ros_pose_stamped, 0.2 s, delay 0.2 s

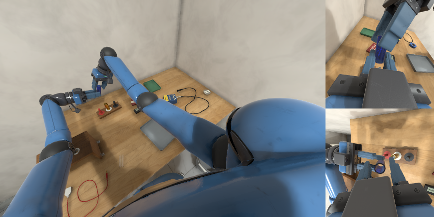R 746 82 1001, 17 55 -82, 39 -80 -46, 46. L 737 104 968, 12 -97 -23, -98 -15 11, 24. Base. Camera 99 -34 1438, 56 -28 -78, -45 -89 0
right_pose: {position: {x: 0.7455, y: 0.0821, z: 1.0013}, orientation: {x: -0.939, y: -0.169, z: -0.137, w: 0.268}}
right_gripper: {position: 0.0457}
left_pose: {position: {x: 0.7366, y: 0.1037, z: 0.9680}, orientation: {x: 0.616, y: -0.485, z: 0.443, w: 0.435}}
left_gripper: {position: 0.0242}
base: {forward: 0.0000, left: 0.0000, turn_left: 0.000}

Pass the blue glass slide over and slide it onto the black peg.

right_pose: {position: {x: 0.7451, y: 0.0829, z: 0.9993}, orientation: {x: -0.938, y: -0.172, z: -0.135, w: 0.269}}
left_pose: {position: {x: 0.7366, y: 0.1035, z: 0.9681}, orientation: {x: 0.616, y: -0.485, z: 0.443, w: 0.435}}
left_gripper: {position: 0.0000}
base: {forward: 0.0000, left: -0.0001, turn_left: 0.000}
